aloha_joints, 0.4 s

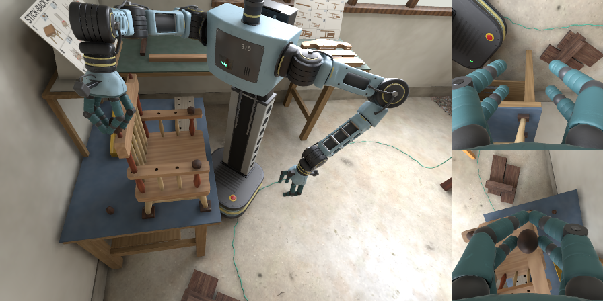R joints 103 12 -75 57 -94 92 -75, 619 -46 1182, 29 17 -94, 49 -87 0, 0, tips 19 -5 131, 19 8 130, -19 20 131, -19 -20 131. L joints 86 111 -146 124 -128 32 73, 197 381 744, 15 -15 -98, 71 71 0, 50, tips 19 33 131, 19 -33 131, -19 -33 131, -19 33 131. Torso joints 724. Base. Camera 807 381 1595, -56 -30 -77, -56 82 9
[1.495, 1.929, -2.542, 2.171, -2.229, 0.554, 1.278, 0.44, 0.019, 0.033, 0.131, 0.019, -0.033, 0.131, -0.019, -0.033, 0.131, -0.019, 0.033, 0.131, 1.792, 0.218, -1.312, 0.987, -1.648, 1.609, -1.301, 0.00, 0.019, -0.005, 0.131, 0.019, 0.008, 0.130, -0.019, 0.020, 0.131, -0.019, -0.020, 0.131, 0.724, 0.000, 0.000, 0.000]

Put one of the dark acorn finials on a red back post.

[1.495, 1.929, -2.542, 2.171, -2.229, 0.554, 1.278, 0.44, 0.019, 0.033, 0.131, 0.019, -0.033, 0.131, -0.019, -0.033, 0.131, -0.019, 0.033, 0.131, 1.774, 0.233, -1.317, 1.021, -1.653, 1.595, -1.285, 0.00, 0.019, -0.003, 0.130, 0.019, 0.005, 0.129, -0.019, 0.015, 0.130, -0.019, -0.014, 0.130, 0.724, 0.000, 0.000, 0.000]
